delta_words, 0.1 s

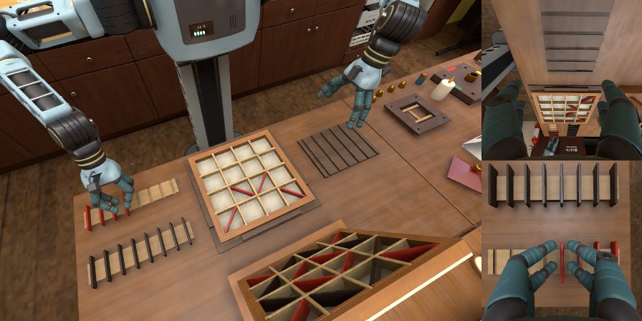R -333 569 249, 16 92 -35, -91 0 -42, 14, tips 19 -15 131, 19 15 131, -19 16 131, -19 -15 131. L 270 450 476, -27 95 -12, 42 0 -91, 112, tips 19 66 131, 19 -66 131, -19 -66 131, -19 66 131. Base. Camera 622, -1 83 56, 100 1 0

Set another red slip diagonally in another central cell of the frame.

R down 13 open 1t500500500i500500500m500501500r500499500 L right 0t500500500i500500500m500500500r500500500 B500500500
